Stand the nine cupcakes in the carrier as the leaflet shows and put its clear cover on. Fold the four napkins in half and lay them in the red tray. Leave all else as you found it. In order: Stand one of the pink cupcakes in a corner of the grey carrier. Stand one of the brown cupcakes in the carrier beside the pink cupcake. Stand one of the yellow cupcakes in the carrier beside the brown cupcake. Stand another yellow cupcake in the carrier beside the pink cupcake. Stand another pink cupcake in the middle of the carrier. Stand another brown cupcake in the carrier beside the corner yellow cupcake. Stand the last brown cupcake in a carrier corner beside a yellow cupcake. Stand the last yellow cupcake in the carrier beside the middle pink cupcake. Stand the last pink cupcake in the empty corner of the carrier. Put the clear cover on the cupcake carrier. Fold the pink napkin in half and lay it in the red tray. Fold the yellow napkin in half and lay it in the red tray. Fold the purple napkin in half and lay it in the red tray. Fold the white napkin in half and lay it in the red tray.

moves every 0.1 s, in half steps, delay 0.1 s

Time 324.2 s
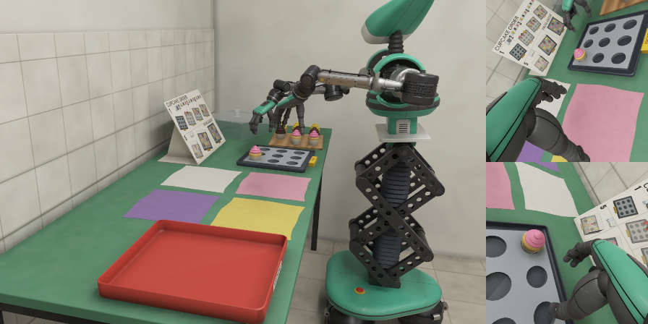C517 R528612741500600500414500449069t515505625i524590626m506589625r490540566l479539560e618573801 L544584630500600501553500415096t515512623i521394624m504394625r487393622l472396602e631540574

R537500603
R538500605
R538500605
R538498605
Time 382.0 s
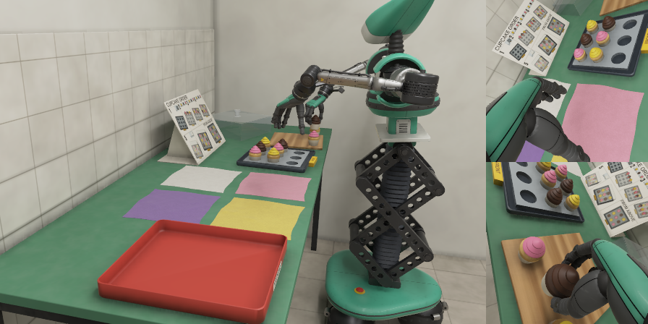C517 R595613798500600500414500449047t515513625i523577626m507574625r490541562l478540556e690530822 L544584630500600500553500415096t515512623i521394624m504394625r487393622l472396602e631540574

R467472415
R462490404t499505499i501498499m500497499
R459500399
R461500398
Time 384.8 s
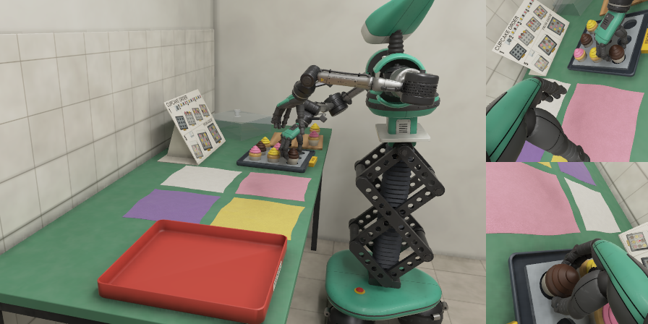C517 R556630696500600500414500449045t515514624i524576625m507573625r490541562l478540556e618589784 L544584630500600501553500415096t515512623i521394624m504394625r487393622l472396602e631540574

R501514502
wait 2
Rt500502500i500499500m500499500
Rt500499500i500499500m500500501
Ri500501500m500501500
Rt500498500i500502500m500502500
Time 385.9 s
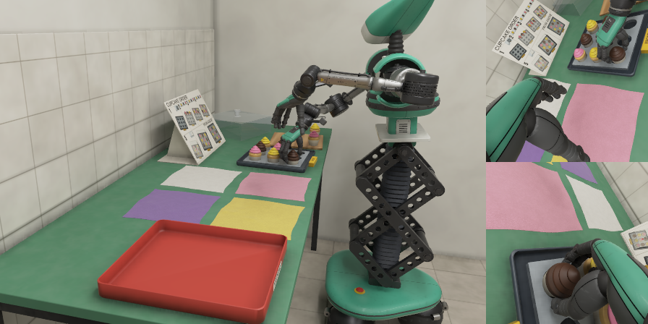C517 R556632696500600500414500449051t515512624i524579625m507576625r490541562l478540556e618590784 L544584630500600500553500415096t515512623i521394624m504394625r487393622l472396602e631540574

Rt500493500r500499503l501499503
Rm500506500r500500502
Rr500500502
Ri500501500l500500501
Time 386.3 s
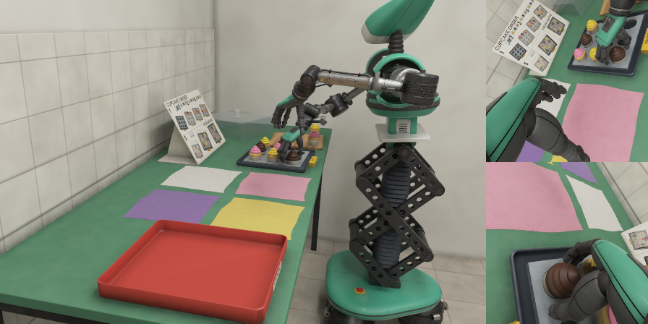C517 R556632696500600500414500449072t515503624i524590625m507590625r490541565l479539559e618590784 L544584630500600500553500415096t515512623i521394624m504394625r487393622l472396602e631540574

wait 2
R500486500
R500470500e489486504
R500448500
R501434502
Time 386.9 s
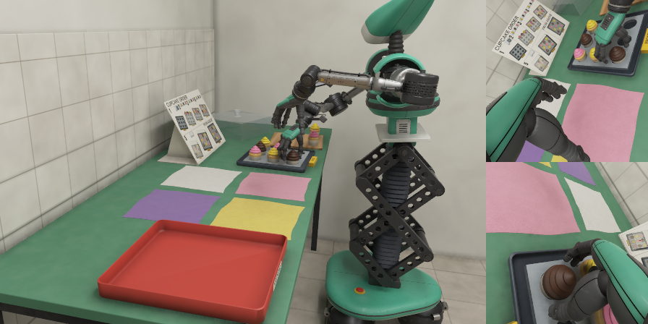C517 R556627696500600500414500449072t515503624i524590625m507590625r490541566l479539559e617588785 L544584630500600500553500415096t515512623i521394624m504394625r487393622l472396602e631540574

R504424511
R509424527
R521446555
R529470581
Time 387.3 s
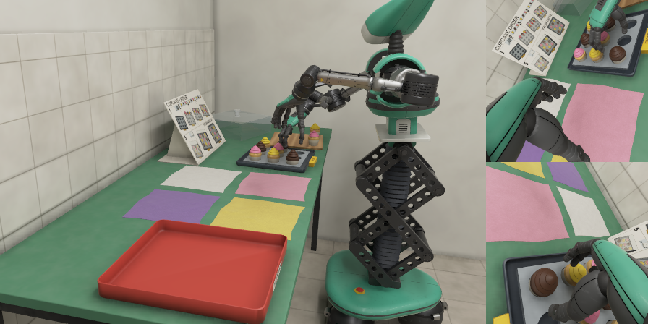C517 R557614700500600500414499449072t515503624i524590625m507590625r490541566l479539559e615585787 L544584630500600501553500415096t515512623i521394624m504394625r487393622l472396602e631540574

R534490598
R536496602e566478584
R536500602e573472582
R535500600e579466576
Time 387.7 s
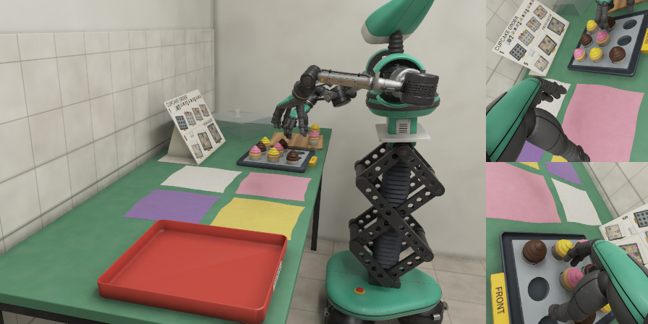C517 R564612719499600500414499449072t515503624i524590625m507590625r490541566l479539559e626581802 L544584630500600501553500415096t515512623i521394624m504394625r487393622l472396602e631540574

R535500600e584460569
R538502601502500499500
R536500602
R535500600
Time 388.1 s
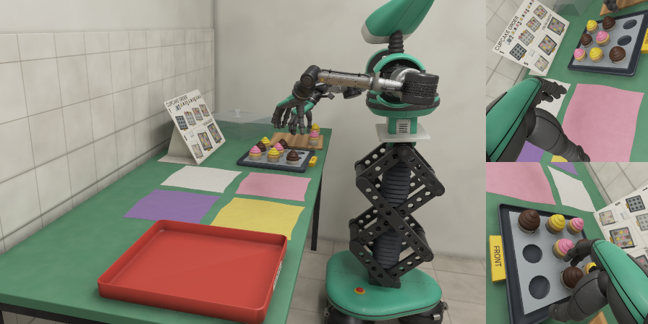C517 R571612739499600500414500449072t515503624i524590625m507590625r490541566l479539559e643574817 L544584630500600501553500415096t515512623i521394624m504394625r487393622l472396602e631540574

R535500600
R535500600
R536498602
R536500602
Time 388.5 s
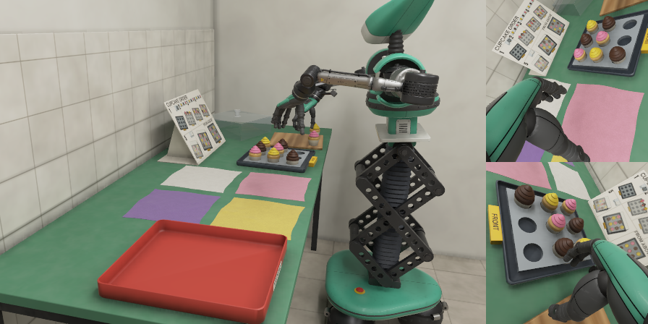C517 R579612762500600500414500449072t515503624i524590625m507590625r490541566l479539559e666556827 L544584630500600501553500415096t515512623i521394624m504394625r487393622l472396602e631540574

R536500602
R535500600
R535500600
R535498600
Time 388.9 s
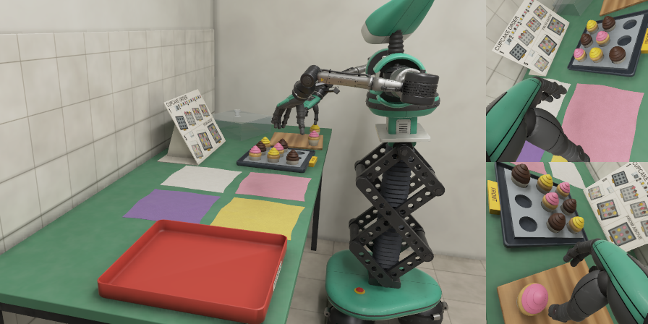C517 R585612779499600500414499449072t515503624i524590625m507590625r490541566l479539559e678543827 L544584630500600501553500415096t515512623i521394624m504394625r487393622l472396602e631540574

R536498602
R536500602e541464483
R536500602
R535500600
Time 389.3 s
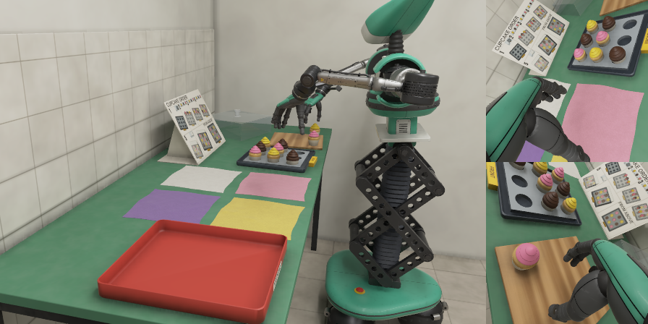C517 R592612800500600500414499449072t515503624i524590625m507590625r490541566l479539559e688531823 L544584630500600501553500415096t515512623i521394624m504394625r487393622l472396602e631540574

R536506597
R531516589
R524536565
R512554537
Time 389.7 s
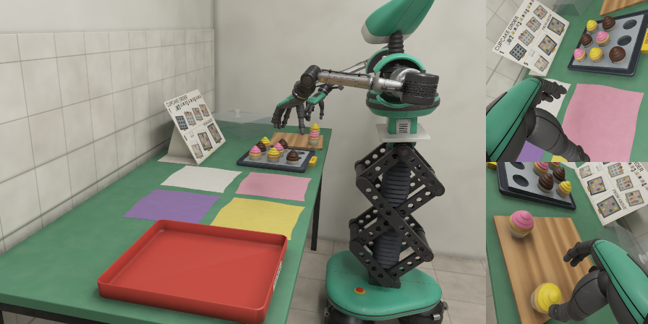C517 R599614819499600499414499449072t515503624i524590625m507590625r490541566l479539559e693529821 L544584630500600501553500415096t515512623i521394624m504394625r487393622l472396602e631540574

R504566514
R500564504
R500554500502500499500
R502538499
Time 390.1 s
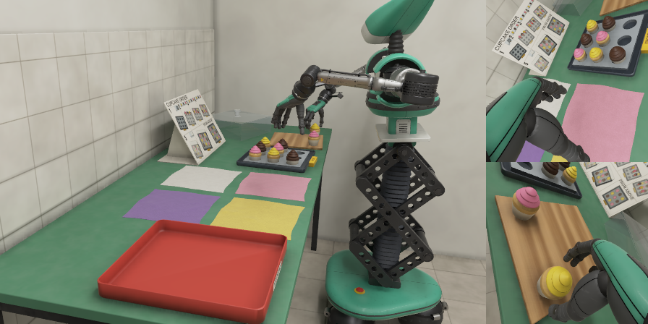C517 R600627822500600499414500449072t515503624i524590625m507590625r490541566l479539559e690534823 L544584630500600500553500415096t515512623i521394624m504394625r487393622l472396602e631540574

R502520499
hold
R499500498
R499500498
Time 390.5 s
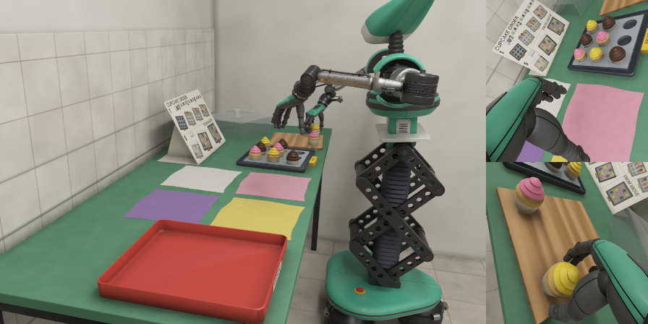C517 R600631822500600500414500449072t515503624i524590625m507590625r490541566l479539559e688536824 L544584630500600500553500415096t515512623i521394624m504394625r487393622l472396602e631540574

hold
Rt500505500i500495500m500495500
hold
Rt500505500i500495500m500495500
Rt500505500i500495500m500495500
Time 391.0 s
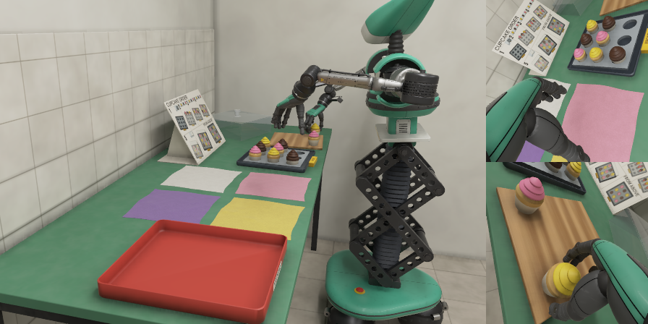C517 R600631822500600500414500449065t515506624i524587625m507587625r490541566l479539559e688536824 L544584630500600500553500415096t515512623i521394624m504394625r487393622l472396602e631540574

Rt500505500i500495500m500495500
Rt500505500i500495500m500495500
Rt500504500i500495500m500495500
Rt500504500i500495500m500495500
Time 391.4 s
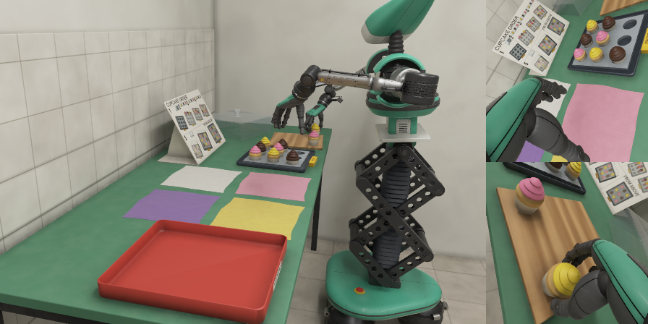C517 R600631822500600500414500449053t515512624i524581625m507580625r490541566l479539559e688536824 L544584630500600500553500415096t515512623i521394624m504394625r487393622l472396602e631540574

Rt500499500i500499500m500495500
Ri500501500m500495500
Rt501503500i500499500m499500500
Rt501506500i500498500m500501500r500500498l500500498
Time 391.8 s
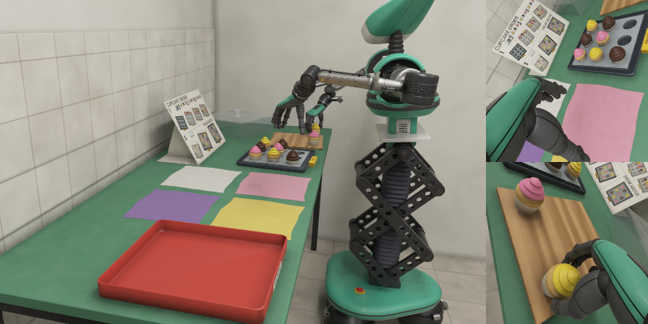C517 R600631822500600500414500449051t515511624i524579625m507576625r490541566l479539559e688536824 L544584630500600500553500415096t515512623i521394624m504394625r487393622l472396602e631540574

Rm500501500r500500497
Rt500505500i500497500m500499500l501500497
Rm500498500r500500498
Rt499503500
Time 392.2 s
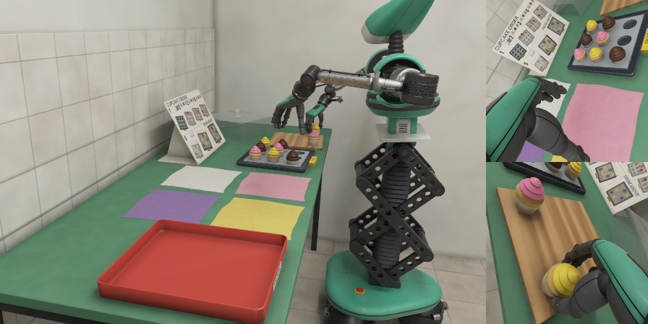C517 R600631822500600500414500449049t515513625i524579626m506577625r490541563l479539557e688536824 L544584630500600500553500415096t515512623i521394624m504394625r487393622l472396602e631540574

hold
R500498500
R500486500
R500472500
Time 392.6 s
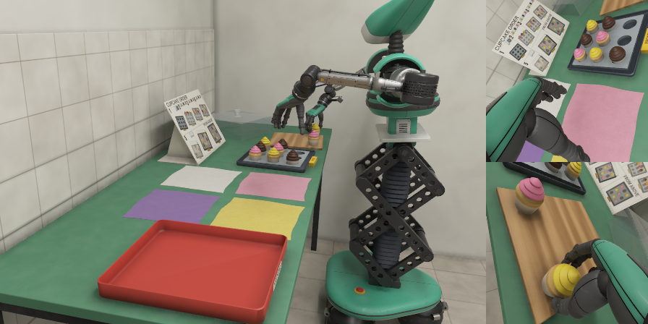C517 R600631822500600500414500449049t514513625i524578626m506577625r490541562l479539556e688536824 L544584630500600500553500415096t515512623i521394624m504394625r487393622l472396602e631540574

R500452500t501505500i499497500m500498500r500501499l500501499
R500436500
R499426494
R495424484
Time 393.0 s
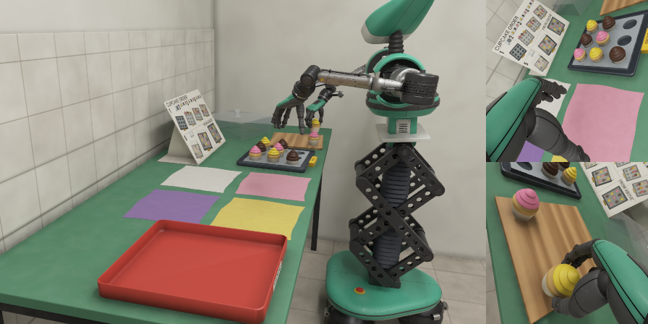C517 R600620822500600500414500449048t515514625i524578626m506576626r490541561l479540555e692531822 L544584630500600500553500415096t515512623i521394624m504394625r487393622l472396602e631540574

R486434460
R476450435
R469472411
R464488403
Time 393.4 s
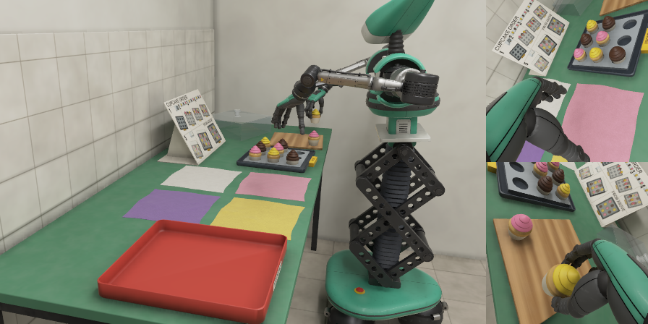C517 R597608812500600500414500449047t515514625i523577626m506576626r490541561l479540555e693528821 L544584630500600500553500415096t515512623i521394624m504394625r487393622l472396602e631540574

R463498397
R463500397
R465500396
R463500397
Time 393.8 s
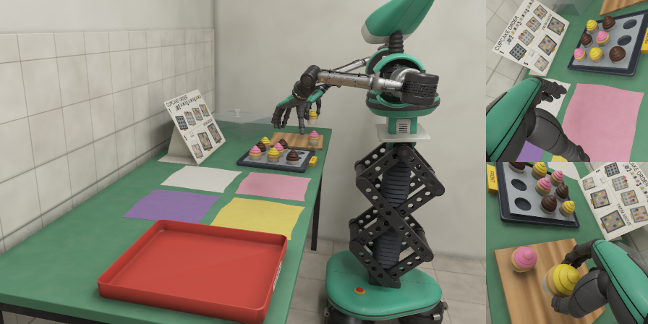C517 R590608794500600500414501449047t515515625i523577626m506576626r490541561l479540555e687531823 L544584630500600500553500415096t515512623i521394624m504394625r487393622l472396602e631540574

R463500397
R463500397
R464500398
R463498397
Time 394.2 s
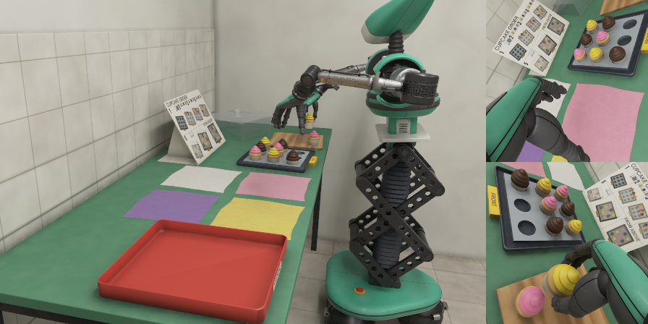C517 R582608771501600500414501449046t515515625i523577626m506576626r490541561l479540555e672550827 L544584630500600500553500415096t515512623i521394624m504394625r487393622l472396602e631540574

R463498397e410594485
R463498397t499503499m500498499e403584473
R464500398e402576462
R463500397498500501500e400570452
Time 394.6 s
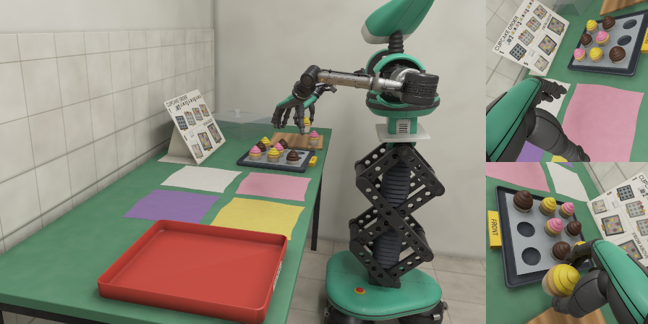C517 R575608753501600500414501449046t515515625i523577626m506576626r490541561l479540555e658564824 L544584630500600500553500415096t515512623i521394624m504394625r487393622l472396602e631540574

R463500397e402562444
R463500397e404552435
R465504400e413542430
R468512405e425536431
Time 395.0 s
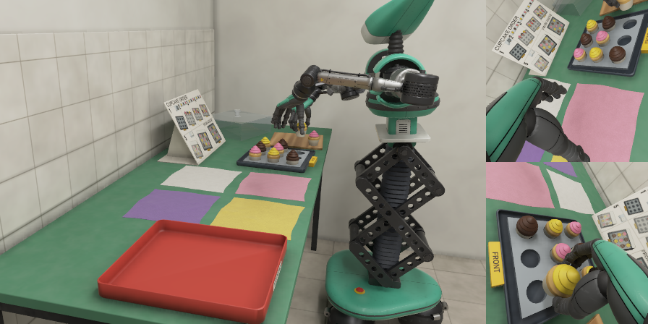C517 R567608730501600500414500449046t514515624i523577626m506575625r490541561l479540555e633578810 L544584630500600500553500415096t515512623i521394624m504394625r487393622l472396602e631540574

R475532426e453530444
R483552452
R492566479
R499568494
